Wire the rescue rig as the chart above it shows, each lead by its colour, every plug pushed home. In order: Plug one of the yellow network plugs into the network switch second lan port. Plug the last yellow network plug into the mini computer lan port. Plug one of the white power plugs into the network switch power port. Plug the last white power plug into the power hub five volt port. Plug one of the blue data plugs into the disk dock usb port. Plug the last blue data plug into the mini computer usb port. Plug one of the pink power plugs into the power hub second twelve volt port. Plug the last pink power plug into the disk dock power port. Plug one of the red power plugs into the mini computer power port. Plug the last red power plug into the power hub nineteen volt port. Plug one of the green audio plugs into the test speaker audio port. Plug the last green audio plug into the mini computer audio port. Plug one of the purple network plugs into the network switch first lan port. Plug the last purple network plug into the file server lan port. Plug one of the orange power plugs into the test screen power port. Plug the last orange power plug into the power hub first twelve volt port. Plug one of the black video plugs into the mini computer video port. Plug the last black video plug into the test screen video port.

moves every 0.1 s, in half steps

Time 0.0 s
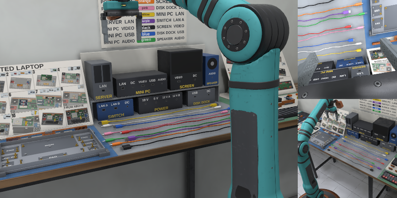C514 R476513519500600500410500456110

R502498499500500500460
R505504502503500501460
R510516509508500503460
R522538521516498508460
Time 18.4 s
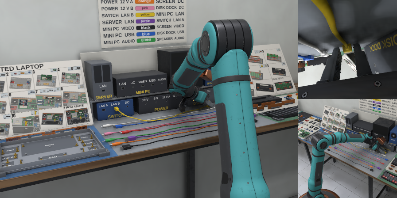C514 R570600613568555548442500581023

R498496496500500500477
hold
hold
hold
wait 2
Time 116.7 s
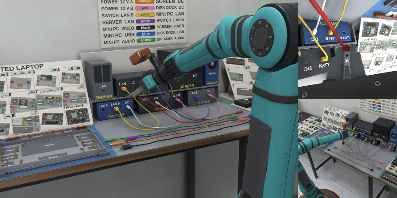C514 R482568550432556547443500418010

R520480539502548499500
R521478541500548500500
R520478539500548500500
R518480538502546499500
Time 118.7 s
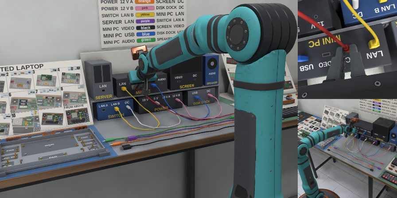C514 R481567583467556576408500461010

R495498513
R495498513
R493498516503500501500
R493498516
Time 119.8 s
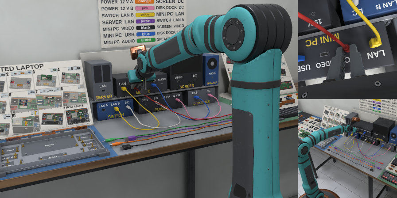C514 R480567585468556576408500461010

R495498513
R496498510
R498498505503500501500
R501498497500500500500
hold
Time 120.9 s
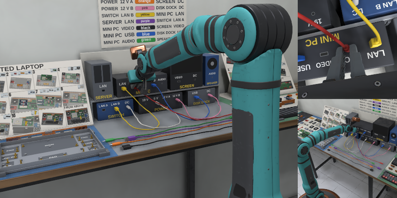C514 R480567585467555577408500461011

hold
R501498497
hold
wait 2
R505488487
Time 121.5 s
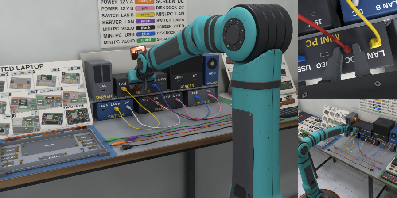C514 R480568585468556577408500461020

R512478471500502500486
R529460445500504500500
R549452428500508500500
R579462433500520500500
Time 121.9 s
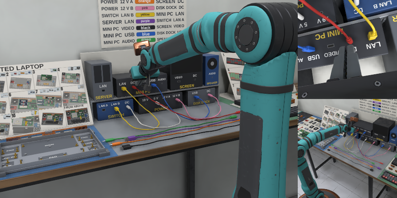C514 R486561576470555578407500464002

R602480454497534499500
R615502475497544499500
R618510487497546499500
R618514493497548499500
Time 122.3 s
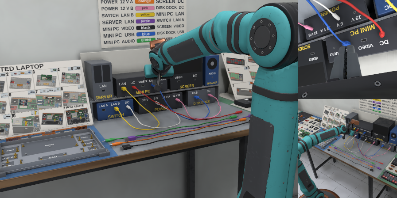C514 R506561571490557582401500488002

R620514497497548499500
R620514498497548499500
R622516502497548499500
R621518507496548500500
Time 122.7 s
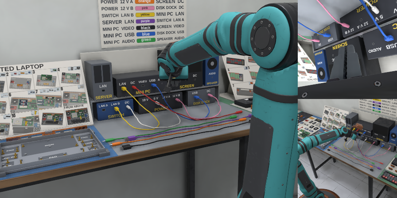C514 R527564572513558580401500517002

R621518511496550500500
R622518513497550499500
R622518513497550499500
R622518513498548501500
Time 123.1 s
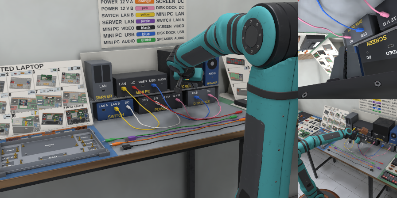C514 R549568574536560572411500545002

R623518515498548501500
R622516513498548501500
R622518513496548500500
R622518513496548502500
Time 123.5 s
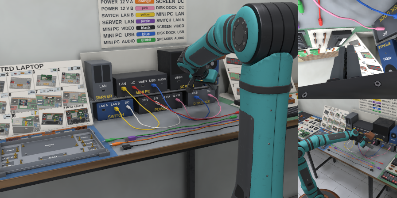C514 R570571577554562558427500569002

R620520514498548501500
R615532512498548501500
R605550509498544501500
R578572507498534501500
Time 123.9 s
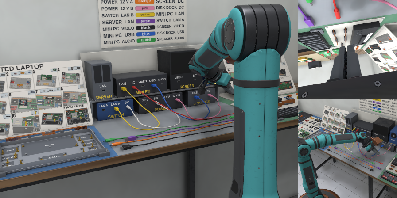C514 R590578580567563540449499586002

R547588505500522500500
R518584501499512498500
R504562498499506498518
R499532498
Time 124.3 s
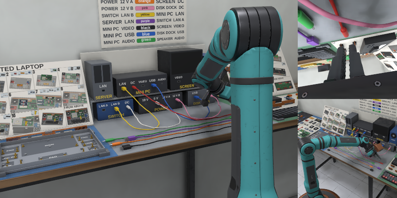C514 R594592580570563535455500590018

R499510498
hold
hold
hold
R501504497503500497500
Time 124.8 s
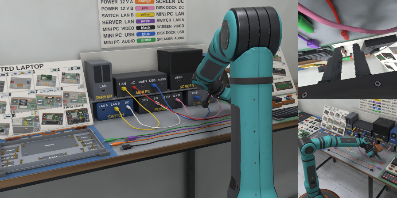C514 R594592580570563535456500590020

R502510499503498492500
R503522501506498489500
R505528502505498487500
R508530503504498490500
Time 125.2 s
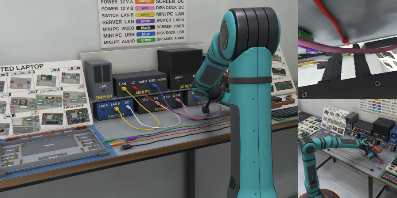C514 R595597581573557537455500589020

R508526503
hold
R502504499
hold
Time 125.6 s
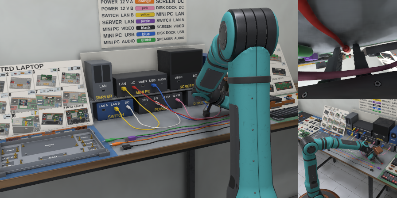C514 R596600581574555538454500589020

R498498496500500500480
hold
hold
R499496498
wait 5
R498496496
hold
hold
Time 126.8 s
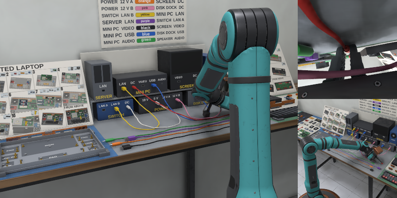C514 R596600581574556538454501589011

R499482498
R499464498
R499432498
R498410494
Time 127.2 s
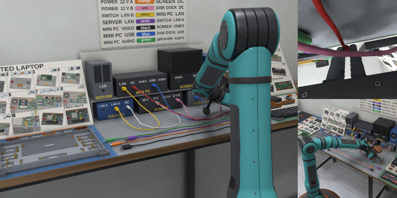C514 R596594581574556538454501589011

R487398479502492499500
R475406460502482499500
R461438436502470499500
R450476419500462500500
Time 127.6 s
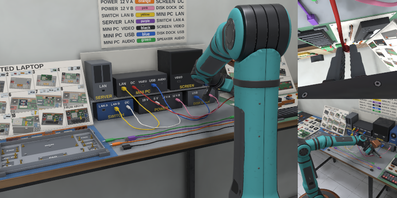C514 R592579576570555545446500584011

R439500415500456500500
R431506420501454502500
R422500435501454502500
R412496449499454503500
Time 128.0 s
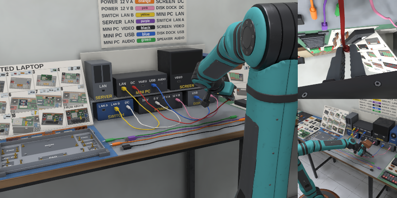C514 R581579562556555562426500567011

R402488466498454501500
R394482478498454501500
R387478488501454502500
R385476493501454502500
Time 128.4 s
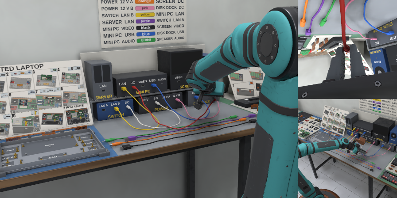C514 R563577557537555575410501544011

R383476494501454502500
R382474496501454502500
R382474496501452502500
R383474498499452503500
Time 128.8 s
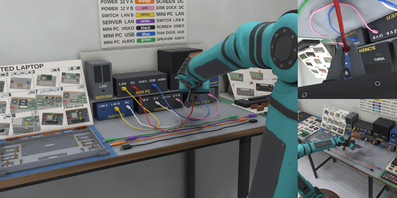C514 R542573555515555582401501517011

R385474504499452503500
R388472511501454502500
R392470522501454502500
R396470531500454500500
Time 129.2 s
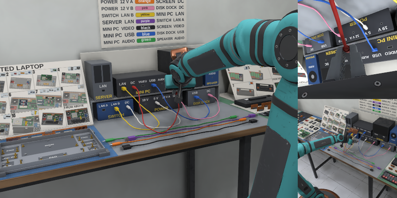C514 R522568557491555583401501489011

R400478547500454500500
R405492558501458502500
R421526567501470502500
R442556569501482502500
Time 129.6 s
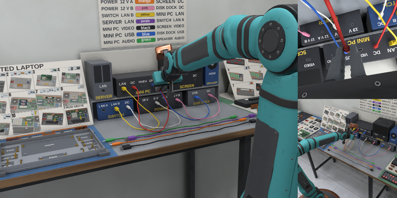C514 R505567566471556578406501465011

R459580569
R468588569
R471582568
R473568565
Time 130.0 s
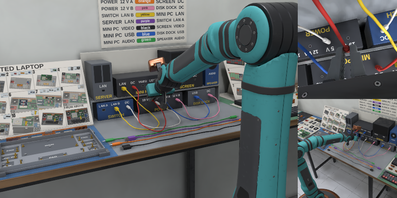C514 R498582578468556577408501461011

R479546554
R484528539
R491512521
hold
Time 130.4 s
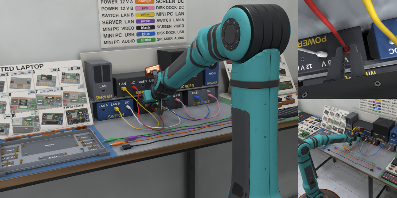C514 R495589586468556577408501461011

hold
hold
hold
R500498500
hold
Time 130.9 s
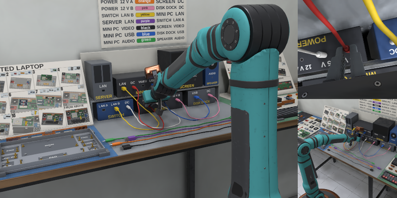C514 R495589587468555577408501461011

hold
R502498499
hold
hold
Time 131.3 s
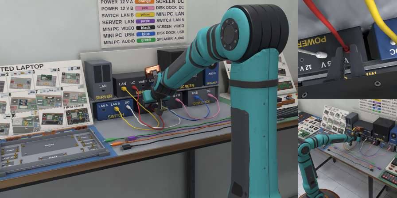C514 R495589587468555577408500461011

hold
R499498503
R496498506
R496498510
R495498513
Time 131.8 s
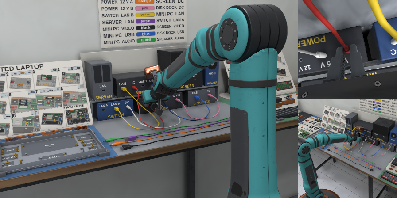C514 R494590588468556577408501461011

R495496515
R493496516
R494498517503500501500
R492498518
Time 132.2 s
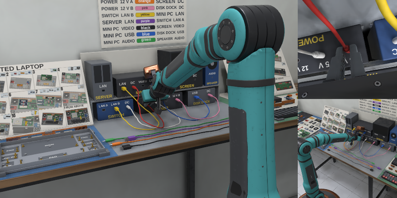C514 R494589590468556576408500461011

R495498515503500503500
hold
hold
hold
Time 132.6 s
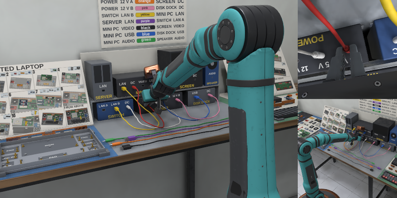C514 R494589590467556576408500461011

hold
R493498516
R493498516507500501500
hold
hold
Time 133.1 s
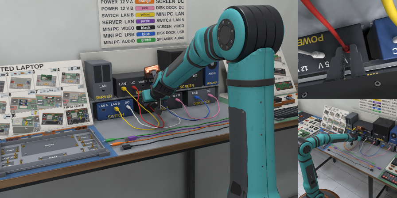C514 R494589590467555577408500460011

R493498516504502500500
hold
hold
hold
